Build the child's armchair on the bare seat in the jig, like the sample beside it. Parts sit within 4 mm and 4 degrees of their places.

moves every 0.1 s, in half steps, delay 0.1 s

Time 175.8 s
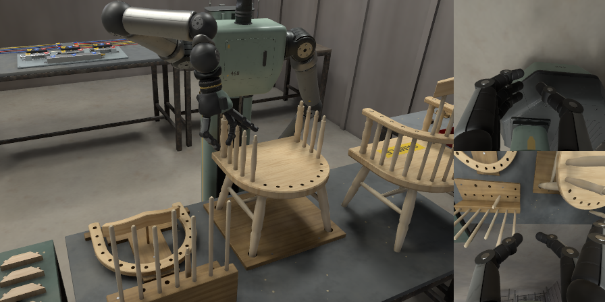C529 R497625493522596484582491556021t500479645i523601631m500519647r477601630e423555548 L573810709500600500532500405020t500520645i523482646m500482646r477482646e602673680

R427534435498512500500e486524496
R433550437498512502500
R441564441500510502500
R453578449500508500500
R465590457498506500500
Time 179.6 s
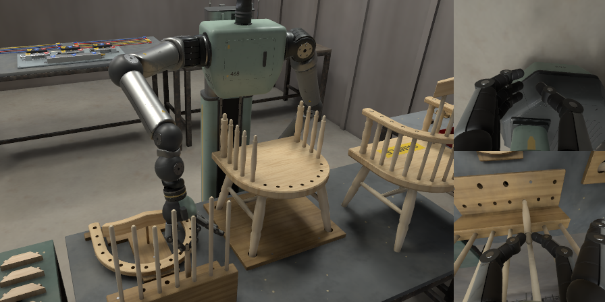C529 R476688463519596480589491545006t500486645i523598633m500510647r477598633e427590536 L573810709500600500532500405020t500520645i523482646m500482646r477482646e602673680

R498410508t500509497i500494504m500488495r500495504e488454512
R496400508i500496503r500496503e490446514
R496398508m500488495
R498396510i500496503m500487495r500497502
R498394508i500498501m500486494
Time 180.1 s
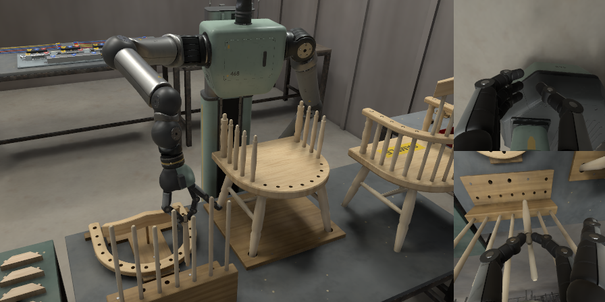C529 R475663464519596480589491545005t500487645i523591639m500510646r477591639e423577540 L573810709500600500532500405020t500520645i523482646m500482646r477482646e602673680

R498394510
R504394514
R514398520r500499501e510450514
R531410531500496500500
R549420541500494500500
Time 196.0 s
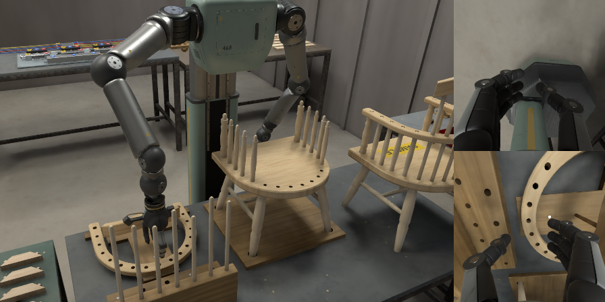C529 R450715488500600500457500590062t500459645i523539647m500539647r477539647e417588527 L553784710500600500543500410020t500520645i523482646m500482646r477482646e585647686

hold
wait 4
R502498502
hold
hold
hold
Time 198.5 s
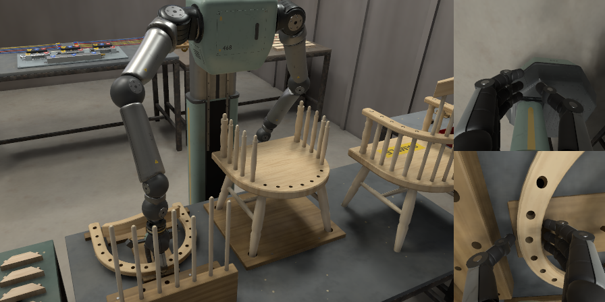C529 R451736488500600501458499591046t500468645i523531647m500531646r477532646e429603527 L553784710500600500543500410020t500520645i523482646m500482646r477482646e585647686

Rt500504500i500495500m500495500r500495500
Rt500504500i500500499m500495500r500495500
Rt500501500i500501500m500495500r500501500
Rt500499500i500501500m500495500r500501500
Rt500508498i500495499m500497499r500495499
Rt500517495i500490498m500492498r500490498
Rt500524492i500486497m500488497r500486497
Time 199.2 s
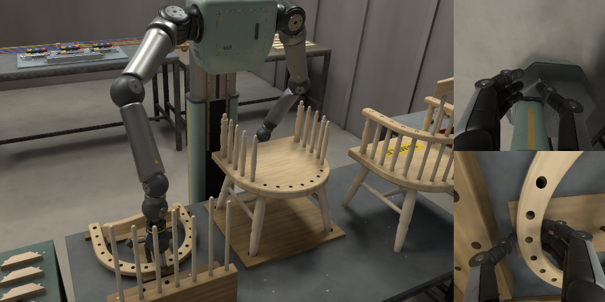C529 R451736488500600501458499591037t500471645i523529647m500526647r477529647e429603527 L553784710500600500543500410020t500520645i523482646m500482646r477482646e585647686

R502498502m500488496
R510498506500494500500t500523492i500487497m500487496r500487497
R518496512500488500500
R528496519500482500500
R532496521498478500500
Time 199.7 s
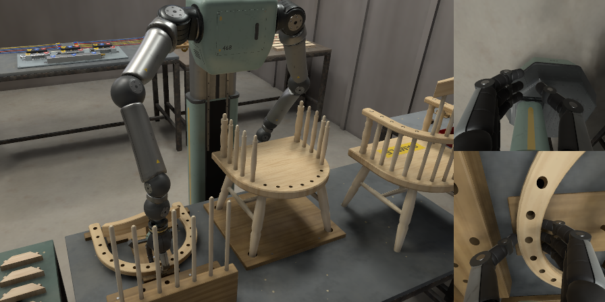C529 R453736489500600501454499589034t500473644i523527646m500525646r477527646e430603527 L553784710500600500543500410020t500520645i523482646m500482646r477482646e585647686

R536496523498476500500
R534496525500476500500
R531498527500476500500
R529498527500476498500
R529496529500476498500e502502500
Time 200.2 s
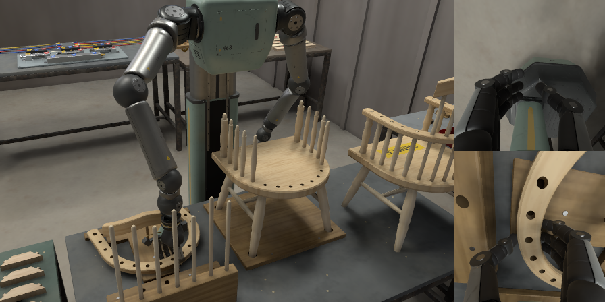C529 R462736495500600500437500577034t500473644i523527646m500525646r477527646e432602526 L553784710500600500543500410020t500520645i523482646m500482646r477482646e585647686

R527496529500478500500e500506502
R522498524500480500500e500506502
R518498518500484500500t500518495i500490498m500491498r500491498e500506502
R510498510500492500500t500506498i500497499m500497499r500497499
Rt500499500i500501500m500501500r500501500
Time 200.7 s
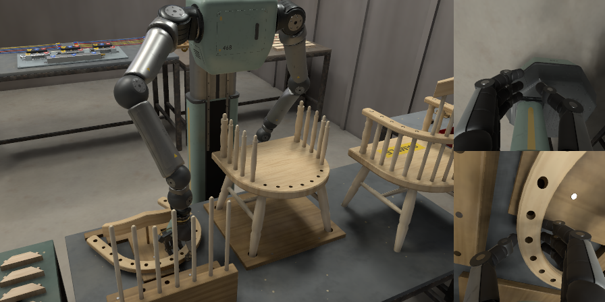C529 R468736502500600500423500564034t500473644i523527646m500525646r477527647e432603526 L553784710500600500543500410020t500520645i523482646m500482646r477482646e585647686

hold
Rt500499500i500501500m500501500r500501500
Ri500501500m500501500
Rt500498500i500502500m500502500r500502500
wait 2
Rm500502500
Rm500502500
Rt500499500
hold
Rm500501500
R500498502502500502500
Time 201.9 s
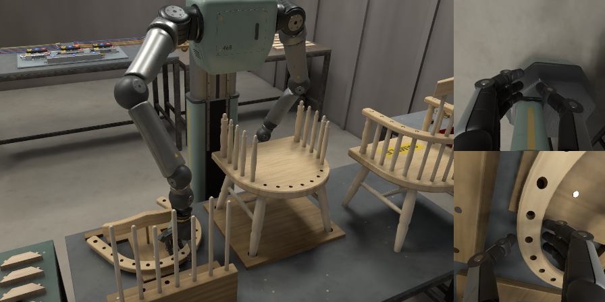C529 R469736502500600500422500563044t500468645i523531647m500530647r477530647e432603526 L553784710500600500543500410020t500520645i523482646m500482646r477482646e585647686

R500500500506500506500
R502500500506500508500
R502500500506500508500
R500500500506502508500
R502502502506502508500
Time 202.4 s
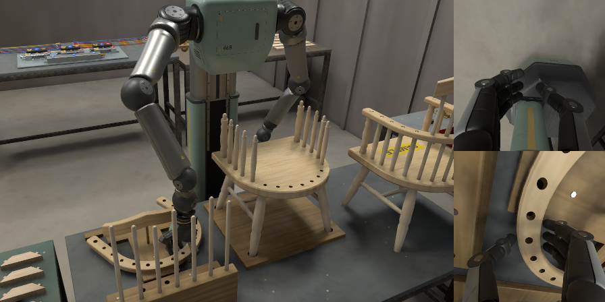C529 R469736502494600505423492563044t500468645i523531647m500530647r477530647e437604525 L553784710500600500543500410020t500520645i523482646m500482646r477482646e585647686

R500502500506500508500
R502500500506500508500
R502500500506500508500
R500500502506500506500
hold
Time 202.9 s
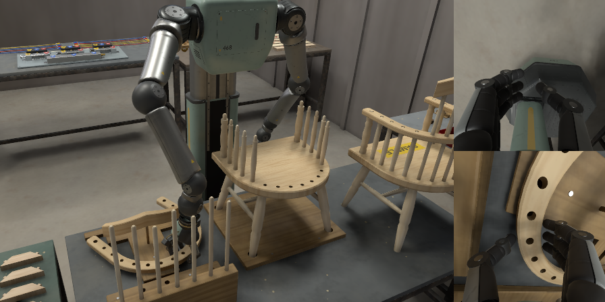C529 R469737502487599511424483563044t500468645i523531647m500530647r477530647e445606525 L553784710500600500543500410020t500520645i523482646m500482646r477482646e585647686

hold
hold
Rt500503500i500497500m500496500r500496500
Rt500504500i500495500m500495500r500495500
Rt500504500m500495500r500495500
Rt500499500i500495500m500495500r500499500
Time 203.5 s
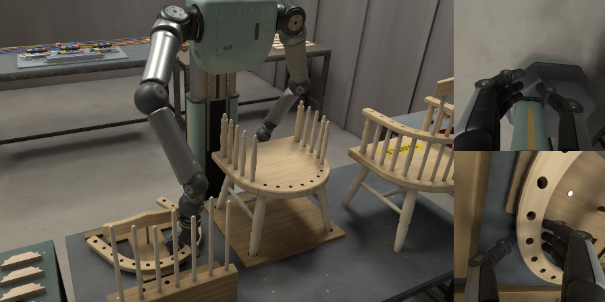C529 R469737502486598512424482563040t500470645i523528647m500527647r477528647e446607525 L553784710500600500543500410020t500520645i523482646m500482646r477482646e585647686

Rt500499500i500501500m500495500
Rt500501500i500499500m500499500r500499500
Rt500511498i500495499m500497499r500494499
Rt500520494i500490497m500492497r500490497
Rt500525491i500487496m500488496r500486496
Rt500523492i500487496
Rt500523492i500486496m500487496r500486496
hold
R500496500500500502500
R500492500502500504500i500487497m500488497
R500488500504500504500
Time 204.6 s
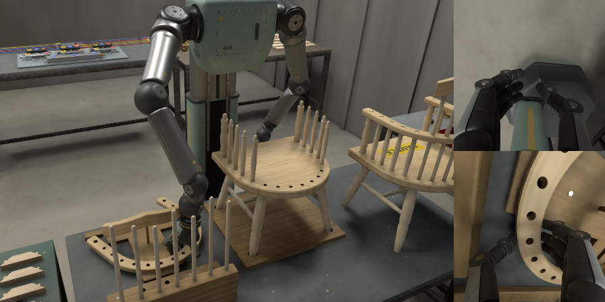C529 R469737502486598512424482563035t500472644i523527646m500524646r477527647e447607525 L553784710500600500543500410020t500520645i523482646m500482646r477482646e585647686

R498486500504500506500
R498480500504502506500
R498474500504500504500
R498470500
R498468500t500522493i500485496m500486496r500485496
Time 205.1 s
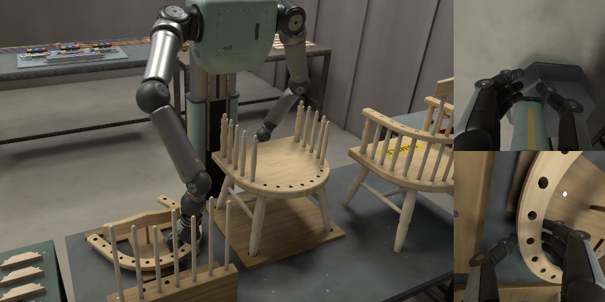C529 R469733501483598514425478562035t500472644i523528647m500525647r477527647e448605524 L553784710500600500543500410020t500520645i523482646m500482646r477482646e585647686

R500476502
hold
R500494502
R500496502504500504500
hold
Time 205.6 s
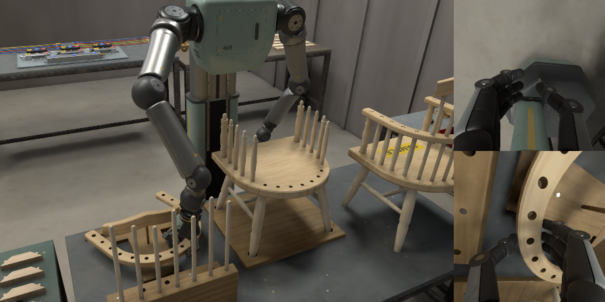C529 R469729501483598514425478562035t500472644i523527647m500525647r477527647e445602523 L553784710500600500543500410020t500520645i523482646m500482646r477482646e585647686

hold
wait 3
R498496502
hold
hold
hold
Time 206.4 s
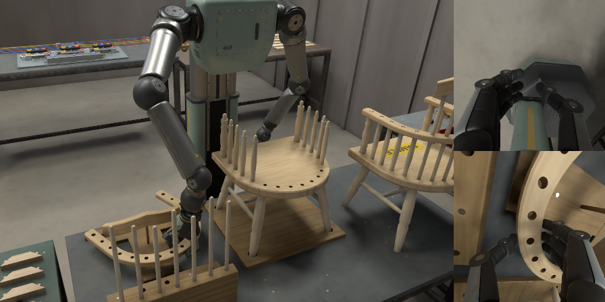C529 R469729501482597515425477562035t500472644i523527647m500525647r477527647e446602523 L553784710500600500543500410020t500520645i523482646m500482646r477482646e585647686

R500480502
R500462502
R500442502
R500426502
R500408502
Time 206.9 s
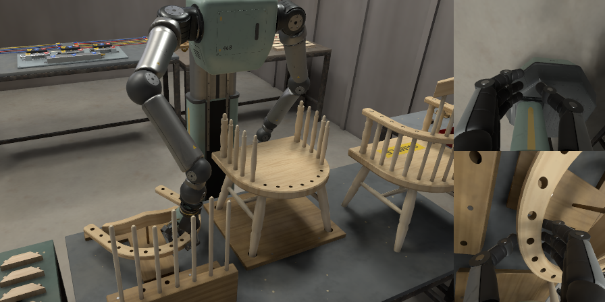C529 R469720501482597515425477562035t500472644i523527647m500525647r477527647e442597522 L553784710500600500543500410020t500520645i523482646m500482646r477482646e585647686

R500396502502502504500
R500392502
R500392502504504502500
R500392502504510502500
R500392500502514502500e476434502 Le500500500
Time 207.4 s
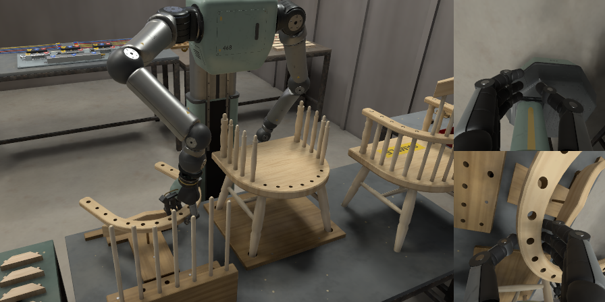C529 R469692501483597515427477564035t500472644i523527647m500525647r477527647e431581520 L553784710500600500543500410020t500520645i523482646m500482646r477482646e585647686

R500390500502518504500e482424502 Le500500498
R500392502504518504500e488422502
R502394502504518504500e490422506
R502390500502518504500e492424510
R500390502502518504500e494422514
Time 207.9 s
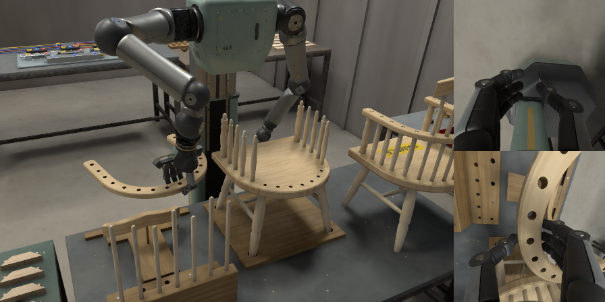C529 R469666501485597518437477574035t500472644i523527647m500525647r477527647e425562522 L553784710500600500543500410020t500520645i523482646m500482646r477482646e585647686

R500392502504518502500e496420518
R502394502504518502500e504416522
R504392500502518504500e508418524
R518396500502518504500e522422522
R538406501504516502500e542426517
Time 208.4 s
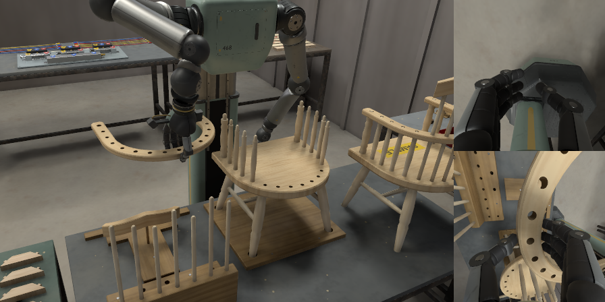C529 R469634501488597520453477585035t500472644i523527647m500525647r477527647e423540528 L553784710500600500543500410020t500520645i523482646m500482646r477482646e585647686

R568434497504512502500e566442505
R592462496t500521493i500485495m500486495e584466492
R604486496e590488484
R604498498e590500484
R606502498e596506488
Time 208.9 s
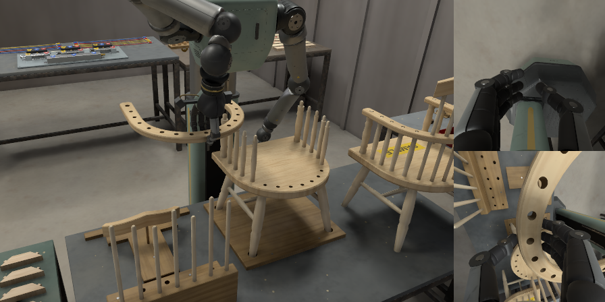C529 R491622500489597521459476588035t500472644i523527647m500525647r477527647e440528528 L553784710500600500543500410020t500520645i523482646m500482646r477482646e585647686

R604502500502502502500e594510494
R604502500e598514498
R602502498e600516504
R604502496e604520512
R602500498e606520520
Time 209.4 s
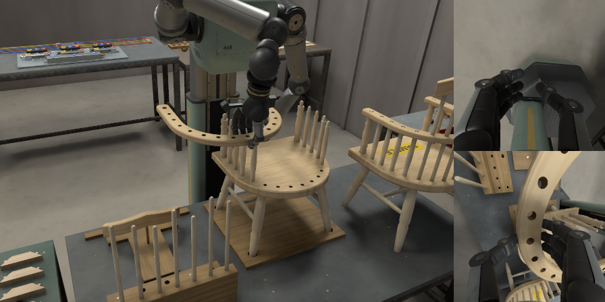C529 R520624499489597521460476588035t500472644i523527647m500525647r477527647e467531526 L553784710500600500543500410020t500520645i523482646m500482646r477482646e585647686

R586500500e595514528
R570500499e581512532
R550498499e560514525
R532498499e542514517 Le506502502
R512498500
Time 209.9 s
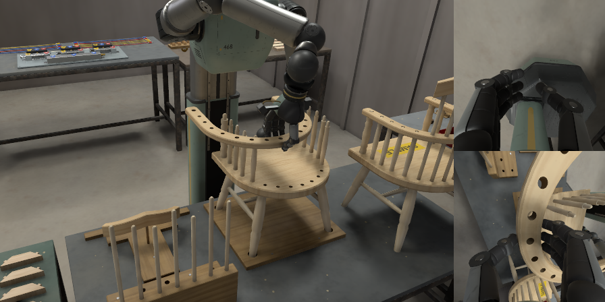C529 R541624499489597521460476588035t500472644i523527647m500525647r477527647e491535533 L553784710500600500543500410020t500520645i523482646m500482646r477482646e584647686

hold
R498496502
R496498502502500498500
hold
hold
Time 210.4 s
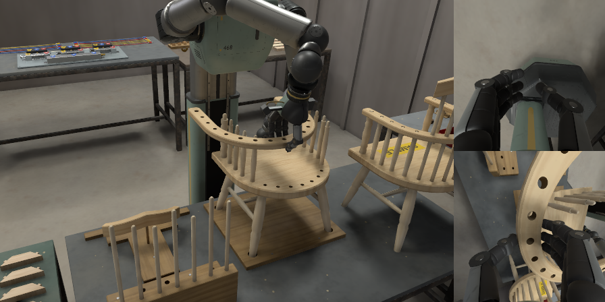C529 R543624498490597521459476588035t500472644i523527647m500525647r477527647e494536534 L553784710500600500543500410020t500520645i523482646m500482646r477482646e585647686

hold
R496496504
R502496510
R512498520
R527500537
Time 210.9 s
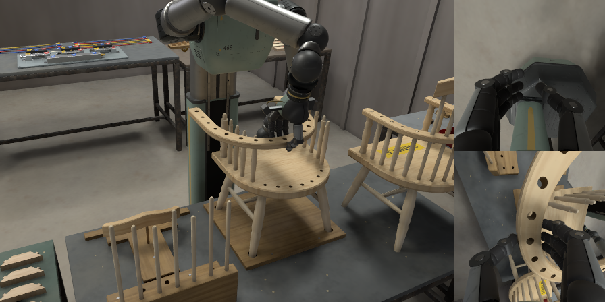C529 R544624499490597521459476588035t500472644i523527647m500525647r477527647e494536534 L553784710500600500543500410020t500520645i523482646m500482646r477482646e585647686

R543500551504498500500
R553498561
R557498565
R557500565
R553500561t500521494r500485495
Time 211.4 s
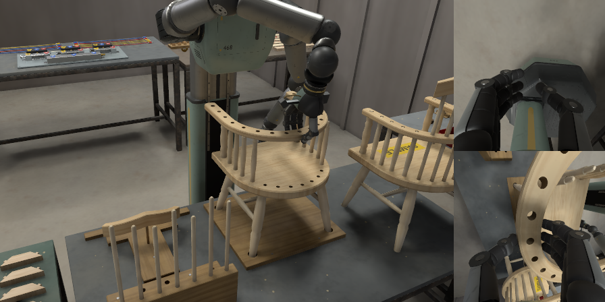C529 R556625512490597522459476588035t500472644i523527647m500525647r477527647e500536537 L553784710500600500543500410020t500520645i523482646m500482646r477482646e585647686

R539504547504500498500
R521514528
R506514512
R498506504
hold
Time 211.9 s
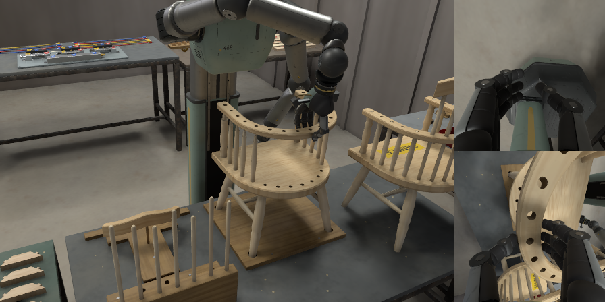C529 R566628522491597522458476588035t500472644i523527647m500525647r477527647e505539540 L553784710500600500543500410020t500520645i523482646m500482646r477482646e585647686

hold
hold
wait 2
R492496502
hold
hold
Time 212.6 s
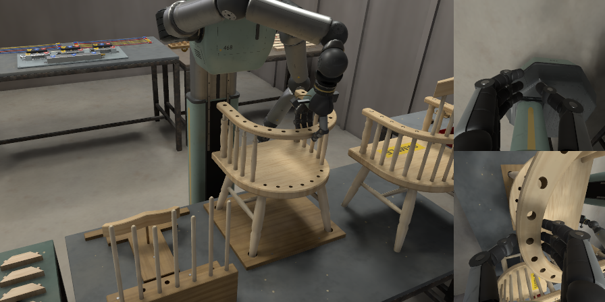C529 R566628522491597522458476588035t500472644i523527647m500525647r477527647e505539539 L553784710500600500543500410020t500520645i523482646m500482646r477482646e585647686

hold
R498502504500498502500
R498508504498498500500
R498514504
R496516500
